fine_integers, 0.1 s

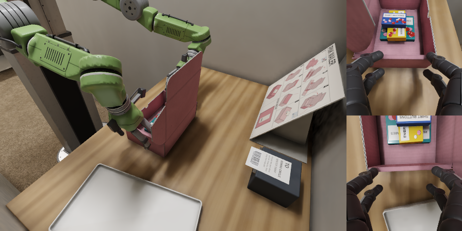R 571 -142 884, 1 26 -97, 100 -1 0, 93, tips 18 -53 146, 18 56 146, -18 51 147, -18 -51 147. L 563 139 876, 0 -72 -69, -100 0 -1, 74, tips 18 46 146, 18 -45 146, -18 -46 147, -18 46 147. Base. Camera 854 -410 1318, -36 64 -68, 86 51 3
57132,-14238,88414,-20926,-20747,-2787,9292,1843,-5306,14607,1842,5585,14595,-1842,5076,14723,-1842,-5086,14725,56285,13893,87645,17442,-17500,7523,7449,1841,4584,14640,1842,-4466,14624,-1843,-4609,14668,-1842,4554,14677,0,0,0

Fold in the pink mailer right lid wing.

56794,-14965,89010,-21021,-20801,-3006,8772,1795,-5201,14653,1842,5171,14691,-1842,5113,14720,-1842,-5124,14722,56076,13775,86625,17489,-17459,7387,7573,1839,4642,14674,1842,-4639,14642,-1842,-4616,14643,-1842,4524,14692,-5,9,5
